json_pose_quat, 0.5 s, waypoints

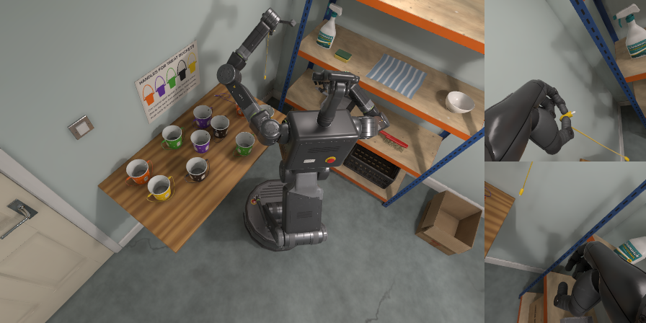R 469 -173 1002, 23 11 -97, 87 41 25, 11, tips 18 28 106, 18 65 108, 7 43 74, -10 40 66, -21 39 60. L 585 135 1294, 30 -7 -95, -93 23 -30, 0, tips 17 -36 107, 19 -54 108, 7 -45 63, -10 -43 56, -22 -42 51. Base. Camera -697 489 2143, 51 -11 -85, -11 -99 7
{"right": {"position": [0.469, -0.173, 1.002], "rotation": [0.069, 0.531, 0.838, 0.108], "gripper": 0.011, "thumb": [0.018, 0.028, 0.106], "index": [0.018, 0.065, 0.108], "middle": [0.007, 0.043, 0.074], "ring": [-0.010, 0.040, 0.066], "little": [-0.021, 0.039, 0.060]}, "left": {"position": [0.585, 0.135, 1.294], "rotation": [0.095, -0.610, 0.778, -0.121], "gripper": 0.000, "thumb": [0.017, -0.036, 0.107], "index": [0.019, -0.054, 0.108], "middle": [0.007, -0.045, 0.063], "ring": [-0.010, -0.043, 0.056], "little": [-0.022, -0.042, 0.051]}, "base": [0.000, 0.000, 0.000]}

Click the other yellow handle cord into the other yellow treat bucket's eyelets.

{"right": {"position": [0.469, -0.173, 1.003], "rotation": [0.069, 0.530, 0.838, 0.109]}, "left": {"position": [0.575, 0.027, 1.304], "rotation": [0.100, -0.627, 0.764, -0.120], "thumb": [0.017, -0.046, 0.103], "index": [0.022, -0.039, 0.096], "middle": [0.007, -0.045, 0.064], "little": [-0.021, -0.041, 0.052]}, "base": [0.000, 0.000, -0.001]}
